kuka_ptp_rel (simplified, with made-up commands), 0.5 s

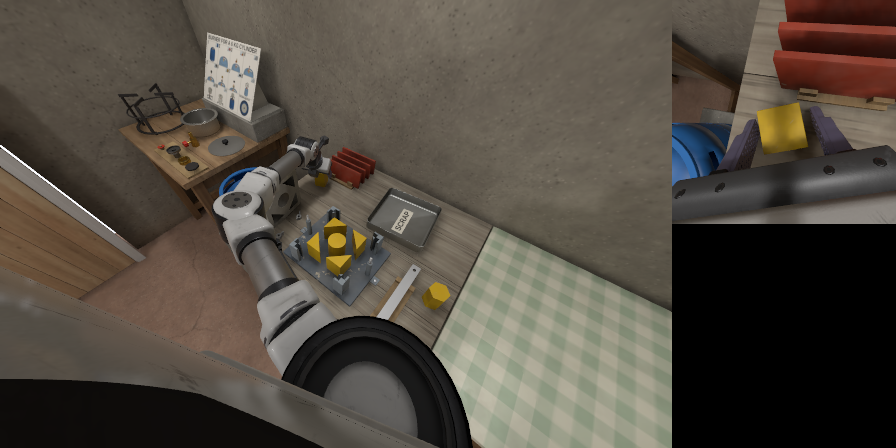R joints -60 85 100 61 92 47 -4, 925 316 833, 53 2 -85, 2 -100 -1, 62. Torso joints 647. Base. Camera 241 24 1432, 59 20 -79, 32 -95 0

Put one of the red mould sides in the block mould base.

PTP_REL {A1 0.12, A2 -0.02, A3 -0.06, A4 -0.32, A5 -0.26, A6 0.27, A7 0.31}
GRIP(22.4)
